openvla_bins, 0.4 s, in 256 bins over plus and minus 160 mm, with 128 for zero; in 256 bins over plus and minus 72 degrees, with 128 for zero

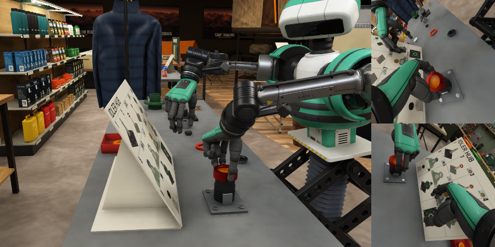R -4 5 910, -1 96 27, -49 23 -84, 62, tips 15 8 125, 23 86 126, 6 85 125, -10 40 66, -21 39 60. L 96 115 746, -3 96 26, 29 26 -92, 49, tips 15 -14 124, 24 -80 125, 6 -78 125, -10 -43 56, -22 -41 51. Base. Camera 1249, 2 -96 -27

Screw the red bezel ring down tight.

128 128 128 128 128 128 165 128 128 128 128 128 128 128 128 128 128 128 128 128 128 128 127 127 130 128 139 132 140 125 159 136 129 109 132 128 111 132 128 128 128 128 128 128 128 128 128
